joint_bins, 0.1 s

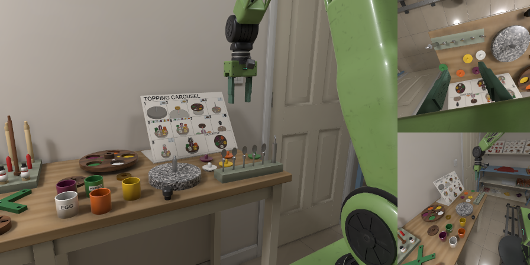R joints 14 17 116 0 47 -13, 657 -145 265, 0 0 -100, 0 100 0, 62. Torso joints 611. Base. Camera -96 443 376, 85 -47 -23, -49 -87 0

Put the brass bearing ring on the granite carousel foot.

121 131 129 128 125 135 151 128 128 128 128
